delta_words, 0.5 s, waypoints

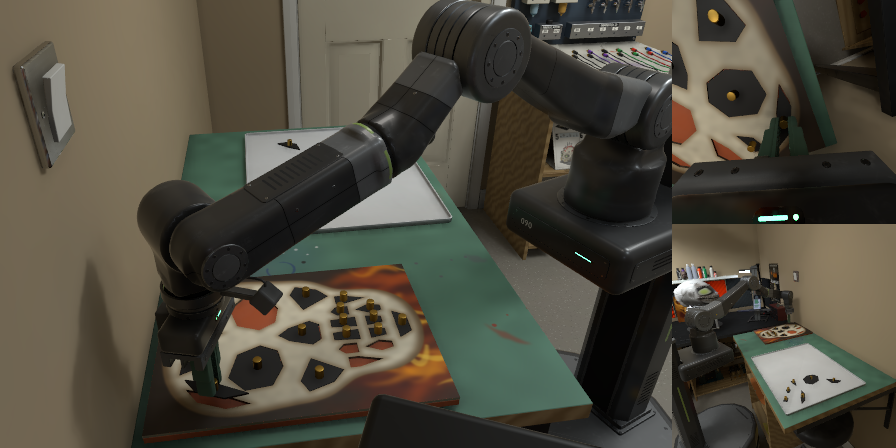R -158 520 502, 0 100 0, -16 0 -99, 10. Base. Camera 571, 0 51 86, 100 0 0

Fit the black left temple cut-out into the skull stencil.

R left 1 away 2 close 10 B500500500
